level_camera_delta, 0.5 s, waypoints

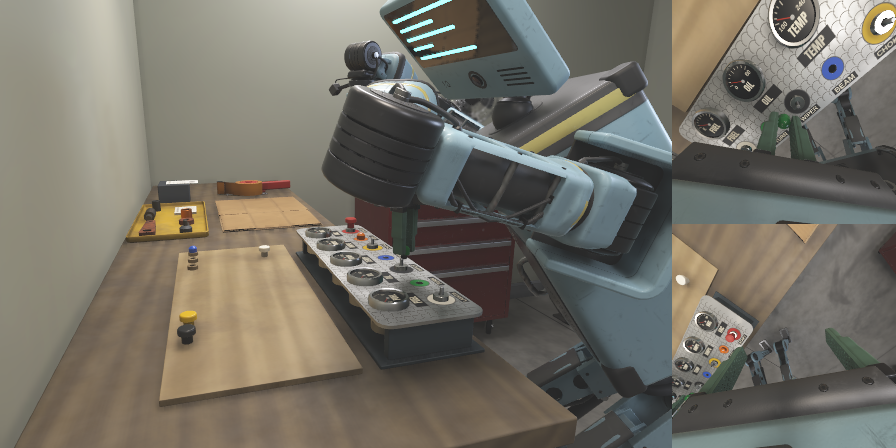R 67 75 1205, 0 100 0, 37 0 93, 110. L 115 220 749, 0 100 -1, 68 0 73, 17. Base. Camera 1152, 0 24 97, 100 0 0

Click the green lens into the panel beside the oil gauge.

R500501502500500500500 L500500502500500500483 B485523538
